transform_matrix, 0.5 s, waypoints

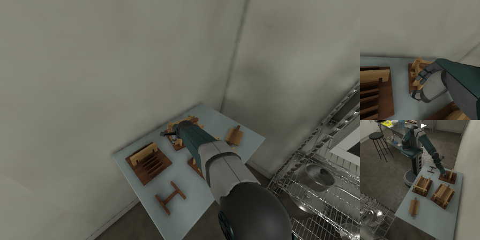R 155 716 1027, -22 12 -97, 47 88 1, 28, tips 15 25 124, 21 69 126, 4 68 125. Base. Head 65 41. Camera -25 249 1609, 32 68 -66, 90 -43 0
matrix: -0.856 0.468 -0.217 0.155 0.452 0.884 0.121 0.716 0.249 0.005 -0.968 1.027; gripper: 0.028; thumb: 0.015 0.025 0.124; index: 0.021 0.069 0.126; middle: 0.004 0.068 0.125
base: 0.000 0.000 0.000
head: 1.130 0.721

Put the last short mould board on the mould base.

matrix: -0.860 0.463 -0.215 0.155 0.448 0.886 0.119 0.717 0.246 0.006 -0.969 1.027; gripper: 0.029
base: 0.149 0.020 0.272
